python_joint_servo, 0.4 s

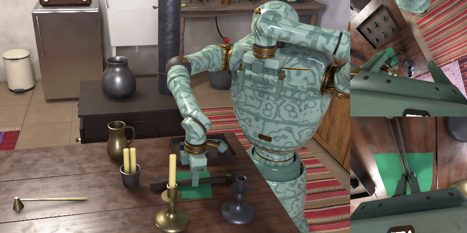R joints 116 7 -116 63 135 -87 121, 638 -65 20, -1 1 -100, 71 71 0, 12. L joints 144 21 -91 96 -95 121 -144, 457 46 300, 0 0 -100, 0 100 0, 110. Torso joints 172. Camera 1513 427 776, -74 -49 -46, -56 83 2
right.servo_j([2.025, 0.127, -2.019, 1.094, 2.364, -1.513, 2.105])
right.gripper.move(0.012)
left.servo_j([2.517, 0.370, -1.591, 1.677, -1.666, 2.109, -2.514])
left.gripper.move(0.110)
torso.move(0.172)

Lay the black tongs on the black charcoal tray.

right.servo_j([2.157, 0.181, -2.031, 1.229, 2.447, -1.551, 2.166])
right.gripper.move(0.009)
left.servo_j([2.521, 0.368, -1.590, 1.675, -1.665, 2.112, -2.515])
torso.move(0.171)
